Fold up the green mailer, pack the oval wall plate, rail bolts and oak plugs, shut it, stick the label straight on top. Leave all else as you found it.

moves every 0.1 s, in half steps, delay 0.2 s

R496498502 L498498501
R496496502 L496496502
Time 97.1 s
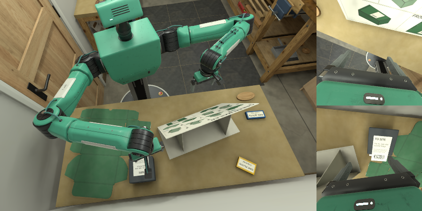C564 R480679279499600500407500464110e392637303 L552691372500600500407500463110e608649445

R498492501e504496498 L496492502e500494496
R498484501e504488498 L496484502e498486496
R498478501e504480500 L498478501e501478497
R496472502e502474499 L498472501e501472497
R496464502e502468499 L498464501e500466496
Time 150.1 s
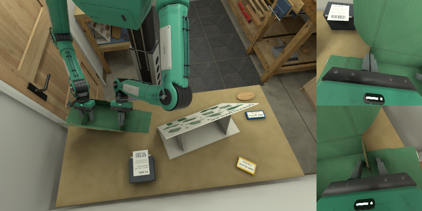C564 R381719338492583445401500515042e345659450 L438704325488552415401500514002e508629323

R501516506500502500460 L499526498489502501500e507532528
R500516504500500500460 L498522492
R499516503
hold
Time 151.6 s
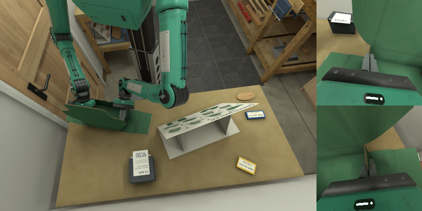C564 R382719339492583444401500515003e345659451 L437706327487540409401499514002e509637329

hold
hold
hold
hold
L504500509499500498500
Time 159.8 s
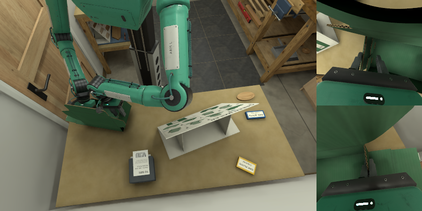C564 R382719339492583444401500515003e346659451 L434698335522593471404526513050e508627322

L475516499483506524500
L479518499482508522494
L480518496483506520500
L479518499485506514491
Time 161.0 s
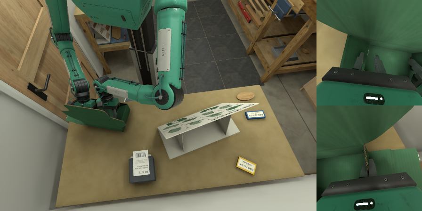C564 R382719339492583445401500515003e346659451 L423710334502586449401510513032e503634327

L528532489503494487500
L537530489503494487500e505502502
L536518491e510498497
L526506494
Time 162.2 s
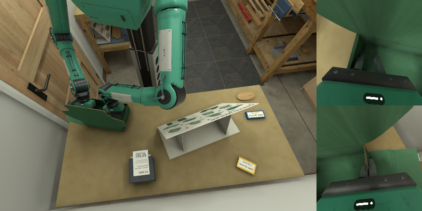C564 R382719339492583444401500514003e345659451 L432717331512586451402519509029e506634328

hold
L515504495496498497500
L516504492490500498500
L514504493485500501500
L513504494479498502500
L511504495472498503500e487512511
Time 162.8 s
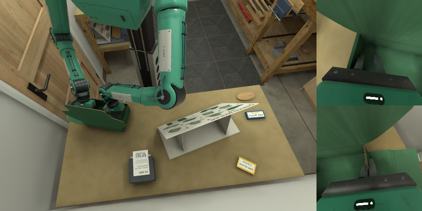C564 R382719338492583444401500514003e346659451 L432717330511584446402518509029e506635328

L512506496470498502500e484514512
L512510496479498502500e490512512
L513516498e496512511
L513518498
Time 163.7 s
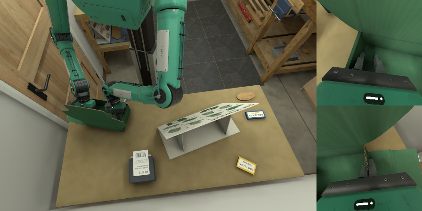C564 R382719338492583444401500514003e346659451 L432717330509575434402519507030e503637330

L513528498
hold
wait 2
L511516499502494504500
L506506499514494502500
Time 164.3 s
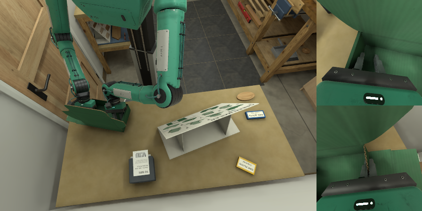C564 R382719338492583444401500514003e345659451 L432717330509575434402519508030e503637330

L498504501526496498500
L490504503530498497500e497488490
L488504504519498497500
L491504504
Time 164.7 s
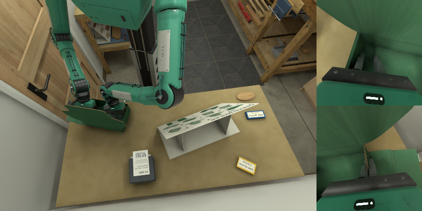C564 R382719338492583444401500514003e345659451 L432717330513584448402520508030e504635328

L501504502
L512504501
L520504499
L523504497
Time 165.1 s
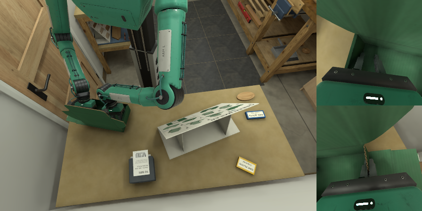C564 R382719338492583444401500514003e346659451 L431717330513586450402520508031e505634328

L521504498497500499500
L519504497493498499500
L517504498484498499500
L514504497478498500500
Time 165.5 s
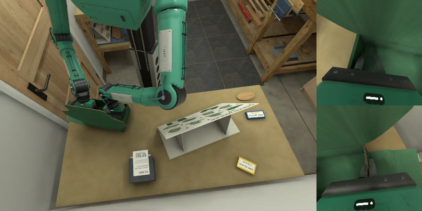C564 R382719338493583444401501514003e345659451 L432717330511585449402518509029e507634327

L514506497472498503500e487512511
L513506496470496503500
L514510497480496501500
L514516497487496500500
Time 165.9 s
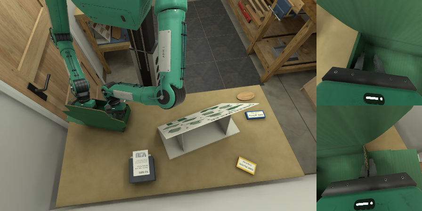C564 R382719338493583444401501513003e345659451 L432717330508576436402517507029e505636329

L514520497
L514522497
hold
hold
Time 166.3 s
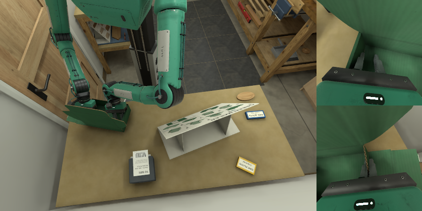C564 R382719338493583444401501513003e345659451 L433717329509575435402518507029e504637330

L513526498
L513528498
hold
hold
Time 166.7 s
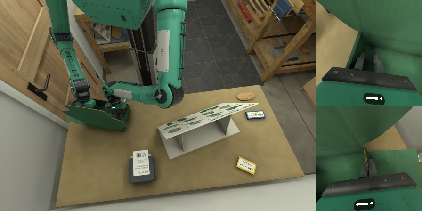C564 R382719338493583444401501513003e345659451 L433717329509575434402519507029e504637330

L513528498
hold
hold
L511516499502494504500
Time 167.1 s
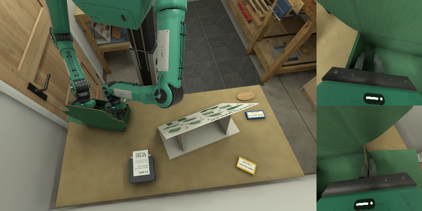C564 R382719338493583444401501513003e345659450 L432717330509575434402519507028e504637330

L509506500513496500500
L496504502525496497500e504488489
L487504504530498494500
L485504505521500497500
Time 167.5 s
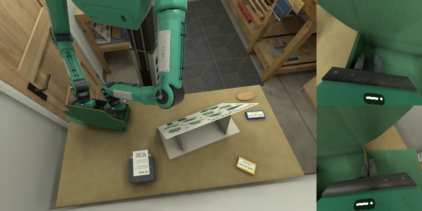C564 R382719338493583444401500513003e345659451 L432717329512581443402519507028e505636328

L489504505509500500500
L500504504
L510504502
L520504499
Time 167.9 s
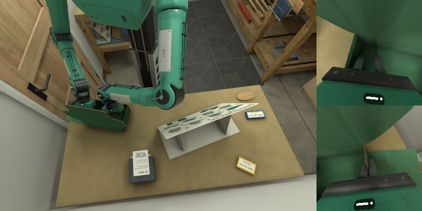C564 R382719338492583444401500514003e345659451 L431717330513586451402520508031e505635328

L526504498500500500500
L526504498496500497500
L521504498490498498500
L519504497484498499500
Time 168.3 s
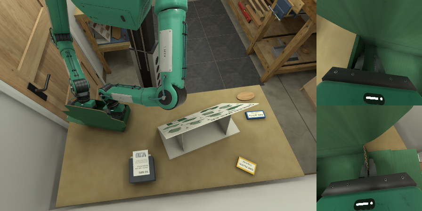C564 R382719338493583444401501514003e345659451 L433717330511586450402518510028e507634327

L516504497479498502500e492506506
L516506497472498503500
L516508497470496502500
L516512497480496501500
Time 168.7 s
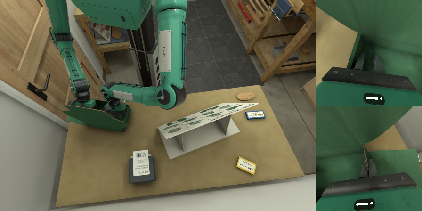C564 R383719338493583444401501513003e345659451 L433717329508578438402517508028e506636329

L517516498
L517518498491496500500
L517520498
L517522498
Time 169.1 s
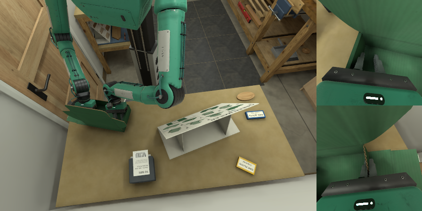C564 R383719338493583444401501513003e345659451 L433717329509575434402517507029e505637330

hold
hold
hold
hold
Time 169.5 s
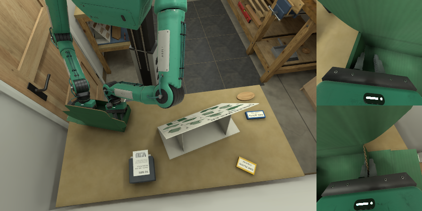C564 R383719338493583444401501513003e345659451 L433717329509575434402518507029e505637330

R502500499500500500500
hold
hold
hold
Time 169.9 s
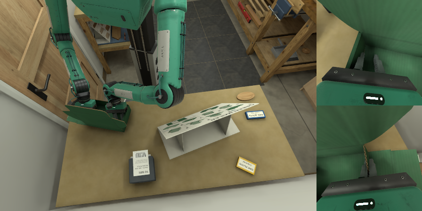C564 R383719338493583444401501512003e345659451 L433717329509575434402518507028e505637330

R504498500500500500500
hold
R503498501
hold
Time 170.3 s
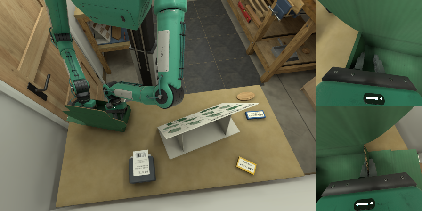C564 R383719338493583444401500512003e346659450 L433717329509575434402518506028e505637330

hold
R503498501500500500513
hold
hold
hold
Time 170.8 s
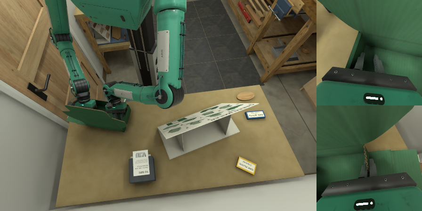C564 R383719338494583444401500512016e345659450 L433717329510575434402518506028e505637330

R499496503500504500500 L501510506505506511500
R491490504501506502500 L477490522531518527500
R495470516509508500500 L468458536548522530500e558456465
R505440538521510497500 L477418531546512517500e544444458
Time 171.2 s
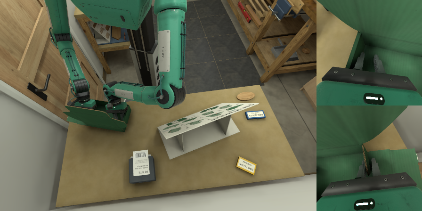C564 R382718339492583445401500514016e346659451 L432717331501582443401510513032e509635328

R510418548531510496500 L493404526543504501504e528444462
R509412545538504495500 L501406520539502494500e523448469
R507430532533500495500 L526430507533500495510e540454476
R504464513518500496500 L563466491523500497500e570462488
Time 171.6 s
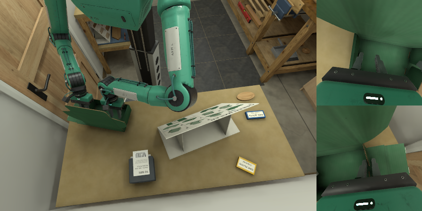C564 R383701347493593465402500520016e343658448 L429697337495597474402500520045e517624320

L571502485514500497500
R505498502 L541524493
L512530501
hold
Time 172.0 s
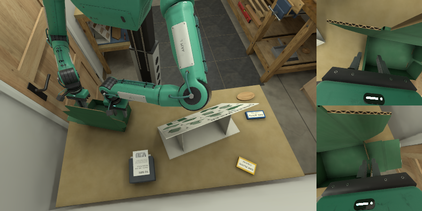C564 R384698348494595470402500520016e342658446 L440699334497599483402500520046e528619319

L496504502
hold
hold
hold
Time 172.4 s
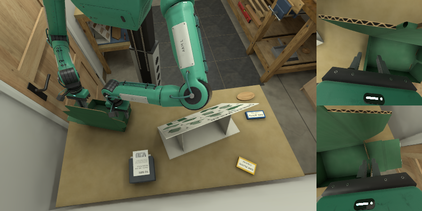C564 R383699348494595470402500520016e342658445 L440700334497598483402500520046e528620320

hold
R502500504 L502498504
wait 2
R501500502 L502500504
hold
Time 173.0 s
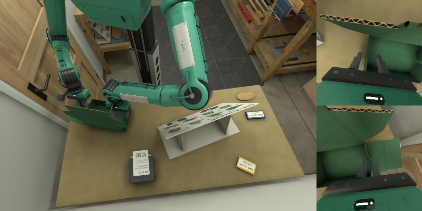C564 R384699348494595470402500520016e342658446 L440700335497598483402500520046e528620320

L503504501
L506526499
L509552500501500502494
L507568501e498522514
L505566502500500500485e491522513
L501554502e488520512
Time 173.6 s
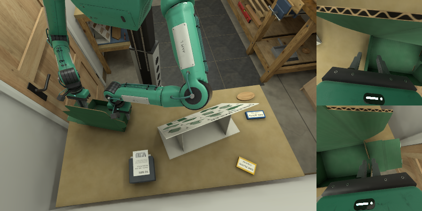C564 R384699348494595470402500520016e342658446 L441709334496599483402500520040e528624322

L501538502e494516510
L501518502e497506504
hold
hold
